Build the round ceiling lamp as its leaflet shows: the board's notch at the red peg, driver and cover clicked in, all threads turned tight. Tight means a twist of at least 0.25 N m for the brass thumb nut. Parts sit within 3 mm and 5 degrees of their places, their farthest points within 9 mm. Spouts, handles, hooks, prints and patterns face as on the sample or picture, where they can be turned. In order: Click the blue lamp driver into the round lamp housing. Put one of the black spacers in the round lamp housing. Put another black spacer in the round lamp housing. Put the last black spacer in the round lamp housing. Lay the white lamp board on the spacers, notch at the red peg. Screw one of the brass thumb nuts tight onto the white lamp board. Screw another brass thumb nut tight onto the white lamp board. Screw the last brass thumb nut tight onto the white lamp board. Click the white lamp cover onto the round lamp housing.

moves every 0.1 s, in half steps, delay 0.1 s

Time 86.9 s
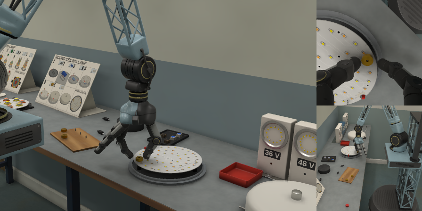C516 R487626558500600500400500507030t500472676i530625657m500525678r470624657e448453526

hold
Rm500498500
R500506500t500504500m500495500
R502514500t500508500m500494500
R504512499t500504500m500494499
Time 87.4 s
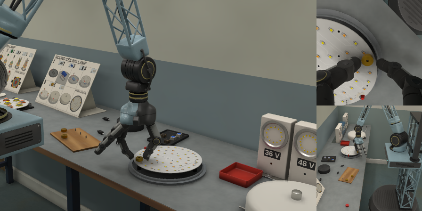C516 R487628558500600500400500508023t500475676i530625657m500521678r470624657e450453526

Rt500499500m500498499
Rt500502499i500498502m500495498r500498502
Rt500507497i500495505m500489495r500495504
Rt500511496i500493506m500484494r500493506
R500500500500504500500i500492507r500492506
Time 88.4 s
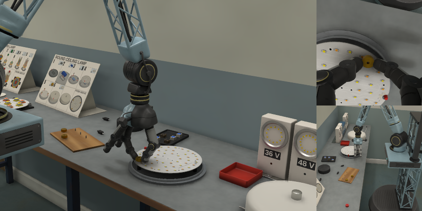C516 R488628558500600500430500572017t500477675i530609670m500517677r470608669e447453535

R498500500500612500500r500492505
R500500500500612500500i500496502r500492504
R498500500500612500500t500511496r500492504
R498500500500610500500i500495502r500494503
R499500502500610502500i500496502
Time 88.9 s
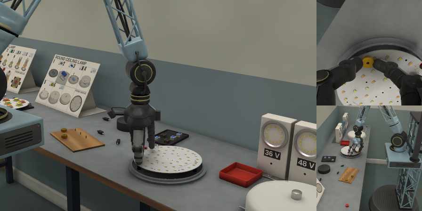C516 R488628558500600500517500599017t500476675i530603673m500517677r470597675e443453543

R499500502500612502500i500495502
R499500502500612500500i500495502
R499500502500610500500e478508551
R498500500500610500500
R498500500500612500500
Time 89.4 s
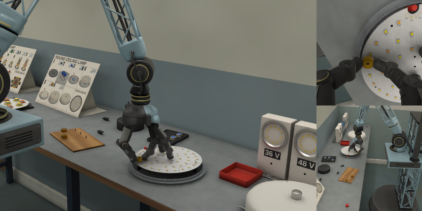C516 R489628558500600500594500535017t500476675i530596676m500517677r470595676e438455555

R499500502500612500500
R499500502500610500500
R499500502500606500500
R498500500500604500500e476518553
R498500500500602500500
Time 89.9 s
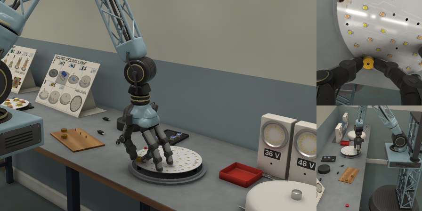C516 R488628557500600500579500438017t500477675i530596676m500517677r470595676e433458568

R499500502500600500500
R500500502500598500500
R500500500500598500500
R500500500500596500500e478528553
R500500500500594500500
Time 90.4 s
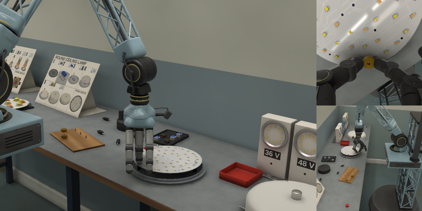C516 R488628557500600500497500400017t500478675i530596676m500518677r470595676e427463581

R498502500500592500500
R498502500500592500500
R500500500500592502500e481534546
R500500500500590502500
R500500500500584500500
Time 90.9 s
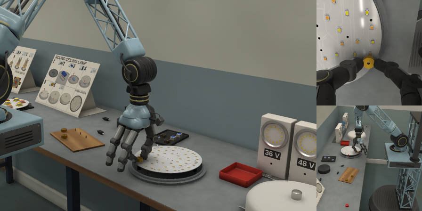C516 R488628557500600500417500444017t500478675i530596676m500518677r470595676e421473596

R500500500500556500500
hold
hold
Rt500509497i500499501m500484494
Rt500507498m500487495
R500498498t500503499i500499500m500495498
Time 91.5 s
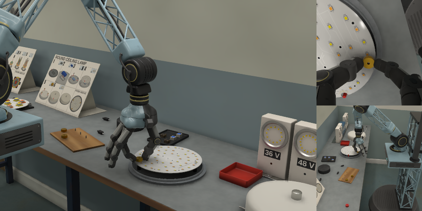C516 R488628557500600500406500466017t500477675i530595676m500518677r470595676e419475598

R500496498t500499500i500500499m500501500
R500494500500486500500i500501499
R500490500500470500500m500501500
R500492498500444500500t500499500m500501500e503480479
R500498498500422500500t500497500i500502499m500503500r500502499
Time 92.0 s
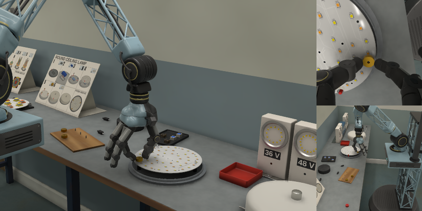C516 R488627557500600500416500446020t500476675i530596675m500520678r470595676e420472595

R500500500500410500500t500496500i500515492m500505500r500515492
R502498500500408498500t500498500i500520489m500505500r500517491
R502500500500408498500t500499500i500517490r500516490
R502500500500408500500i500514490r500515489
R502500500500408500500i500510492r500513490
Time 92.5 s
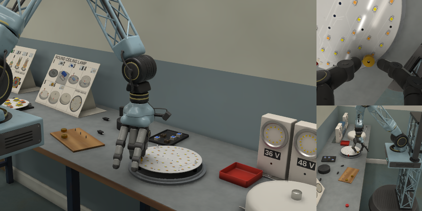C516 R488627557500600500477500403029t500473675i530615665m500525678r470613666e423466586

R500498500500406500500t500499500i500507494e518478458
R500498500500402500500
R502500501500400500500i500502498r500502498
R502500501500400500500
R500500502500398500500
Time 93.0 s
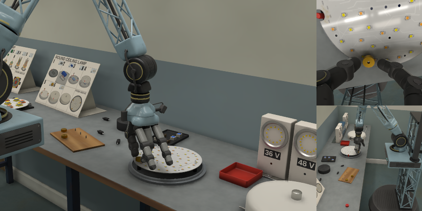C516 R488627557500600500570500429030t500472675i530624657m500525678r470624657e430458571

R500500500500396500500
R500498500500394500500
R499498502500392500500
R499498502500392500500
R500500502500390500500e518492458
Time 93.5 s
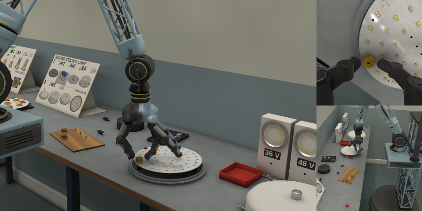C516 R488627558500600500599500511030t500472675i530624657m500525678r470625657e434455560

R500500502500388500500
R498500500500388500500
R498500500500388500500
R498500500500388500500
R498500500500388500500
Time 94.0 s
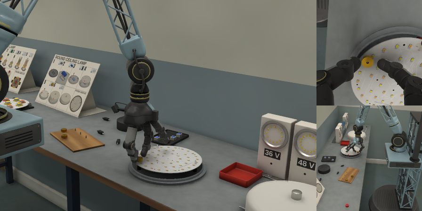C516 R488627558500600500540500592030t500472675i530624657m500525678r470625657e439453549

R498500500500386500500
R500500500500386500500
R498498499500388500500e517500461
R498498499500388500500
R498500499500388500500
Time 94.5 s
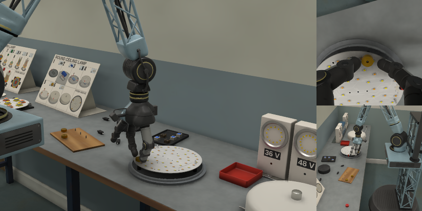C516 R487627558500600500430500572030t500472675i530624657m500525678r470625657e445452535

R500502498500390500500
R500500500500426500500
R500498500500470500500
hold
hold
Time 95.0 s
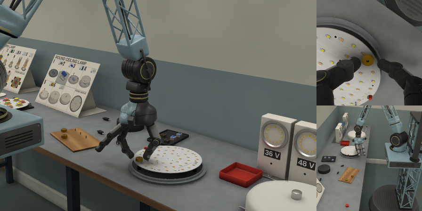C516 R487627558500600500403500524030t500472675i530624657m500525678r470625657e448452528

R501506498
R501512498t500504500m500496500
R500510500500502500500t500507500
Rt500509500m500496500
Rt500501500m500496500
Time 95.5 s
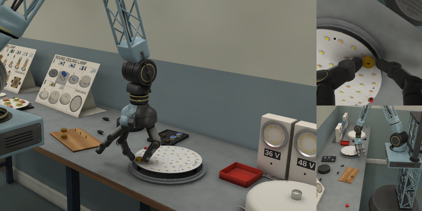C516 R488628558500600500403500525023t500476676i530624657m500522678r470625657e449453529

Rt500498500m500496500
Rm500496501
R500500500500508500500t500504499i500500501m500497499r500499501
R500500500500548500500t500510497i500495504m500492496r500495505
R500500502500592502500t500514496i500493506m500486494r500493506
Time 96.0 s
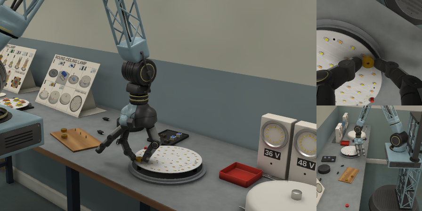C516 R488628558500600500405500532020t500475676i530625656m500519678r470624657e449453529

R500500502500614502500i500490508m500484494r500493506e481498548
R500500500500618500500i500493505m500485494r500492506
R500500502500618500500i500496503r500492506
R500500502500618500500i500499501r500492506
R500500502500618500500i500501499r500492505
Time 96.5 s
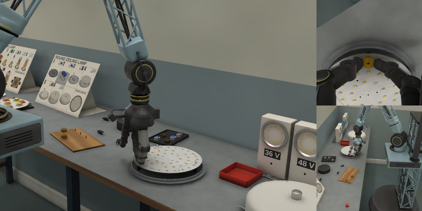C516 R488628558500600500480500598017t500477676i530608670m500518677r470613667e445453540

R500500500500618500500r500492505
R500500500500618502500
R500500500500618502500i500496502r500494503
R500500500500616500500i500494503
R500500500500616500500i500494503r500496502e474510554
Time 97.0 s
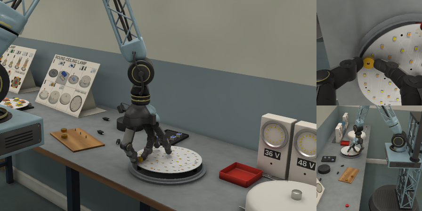C516 R488628558499600500578500562017t500477676i530606671m500518677r470602673e440454552

R500500500500616500500i500494503r500495502
R500500500500614500500i500494503
R500500500500610500500
R500500500500608500500i500495502r500498501
R500500500500606500500
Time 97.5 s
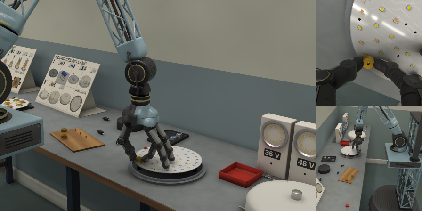C516 R488628557500600500593500462017t500477676i530598675m500518677r470596676e434457565

R500500500500602500500
R500500500500600500500e477522555
R500500500500600500500
R500500500500598500500
R500500500500596500500
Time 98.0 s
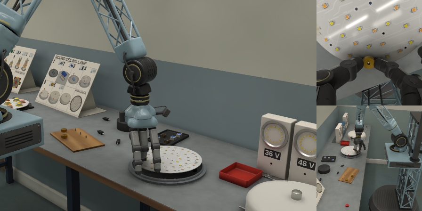C516 R488628557500600500523500403017t500478676i530595676m500518677r470595676e429462578

R500500500498596500500
R500500500498574500500
R500500500500534500500
R501500498500508500500
hold
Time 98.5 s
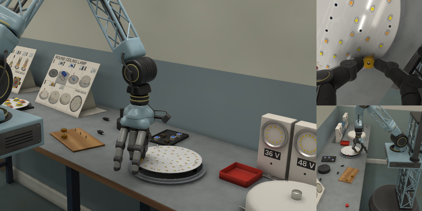C516 R488628557500600500464500407017t500478676i530595676m500518677r470595676e424467587

hold
R500498498t500506498m500492497
R500496498500496500500t500499500m500499500
R500492498500484500500m500501500
R500490498500466500500e499488486
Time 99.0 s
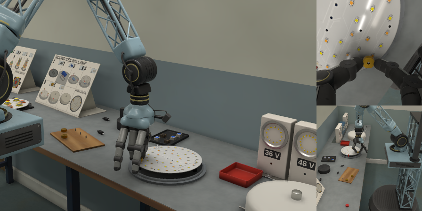C516 R488628557500600500466500406019t500476676i530595676m500519678r470595676e424467587

R500494500500440500500t500500499m500501500e506482474
R500500500500416500500t500499500m500502500
R502500500500406500500t500496500i500504498m500505500r500504498
R502498500500402500500i500515492m500505500r500516491
R502498501500400500500i500520488m500504500r500517491
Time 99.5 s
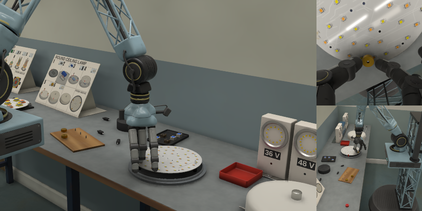C516 R488627557500600500532500405024t500474676i530597675m500522678r470597675e427462579

R502500500500398500500i500519488r500516490e519480454
R500500500500398500500i500515489r500515489
R499500502500394500500m500501500r500511491
R500498502500392500500i500506495r500508493
R500500502500392500500
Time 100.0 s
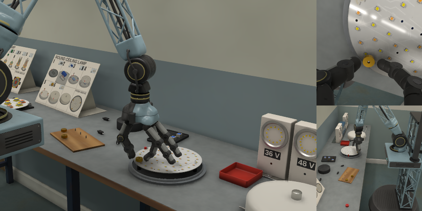C516 R488627557500600500597500474029t500472676i530621659m500525678r470622660e432457566

R500500502500392500500
R500500500500390500500i500501499
R500498500500388500500i500501499e518490456
R499498502500388500500
R497500503500388500500
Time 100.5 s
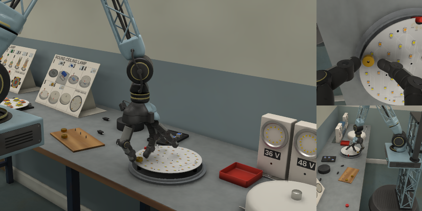C516 R488627558500600500571500570030t500472676i530624657m500525678r470624657e437453553

R498500500500388500500
R498500499500386502500
R498500500500386502500
R500500500500388500500e516498463
R500498498500388500500
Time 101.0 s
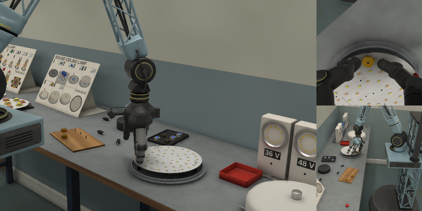C516 R488627558500600500473500596030t500472676i530624657m500525678r470624657e443452541

R498500499500386500500
R500500498500386500500
R498500500500392500500
R498500500500430500500
R500500498
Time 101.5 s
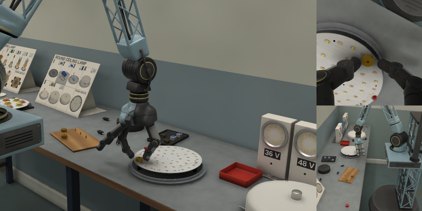C516 R487627558500600500403500524030t500472676i530624657m500525678r470624657e448452529

R500500500500498500500
hold
Rt500501500
R500506500t500505500m500496500
R500512500m500493500
Rt500505500m500496500
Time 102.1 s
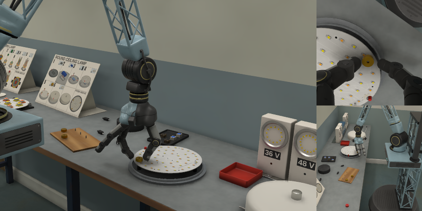C516 R487627558500600500403500523028t500474676i530624657m500525678r470624657e448453529

Rt500499500m500496500
R500500500t500499500m500496500
Rt500503499i500499501m500497499
Rt500508498i500496504m500492497r500496504
R500500500500506500500t500512496i500493506m500486494r500493506
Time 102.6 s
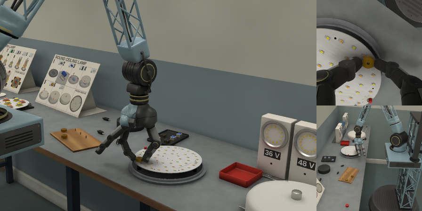C516 R488628558500600500403500523020t500476676i530624657m500519678r470624657e449453530

R500500502500542500500t500512496i500492506m500485494r500493506
R500500502500584500500t500512496i500492506m500484494r500492506
R500500502500608500500i500492506r500492506e480498544
R500500502502612500500i500492505r500492506
R500500502502612500500i500492505r500492505
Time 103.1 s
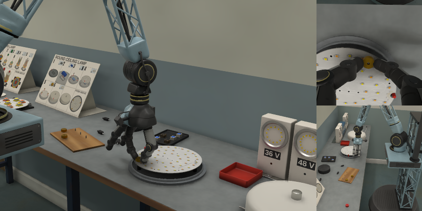C516 R488628558500600500435500576017t500477676i530612667m500517677r470613666e447453535

R500500502500612500500i500492505m500485494r500492505
R500500502500612502500i500492505r500492505
R500500502500612500500i500492505r500492504e483504548
R502500500500610500500i500492504
R500500502500610500500
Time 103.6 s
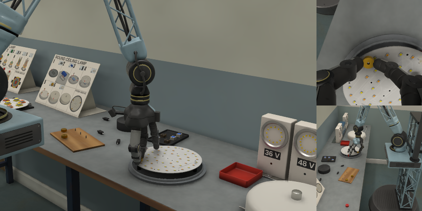C516 R488628558500600500544500590017t500477676i530599675m500517677r470599674e441454549

R500500500500612500500r500495502
R500500500500612500500i500498501e479510549
R500500500500612500500
R500500500500610500500
R500500500500608500500e480514550
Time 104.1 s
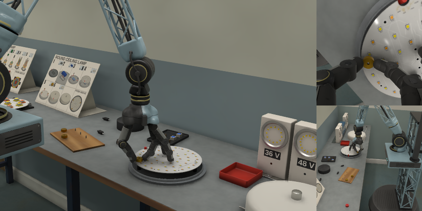C516 R488628557500600500599500517017t500477676i530595676m500517677r470595676e437455559

R500500498500608500500
R500500498500606500500
R500500498500602500500e478518551
R500500498500600500500
R500502500500598500500
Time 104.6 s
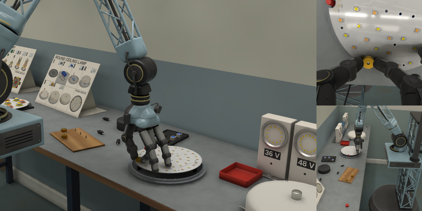C516 R488628557500600500569500427017t500477676i530595676m500517677r470595676e431459572

R500500498500598500500
R498500499500596500500e476526551
R498502500500590500500
R500500500500556500500
R500500498500520500500
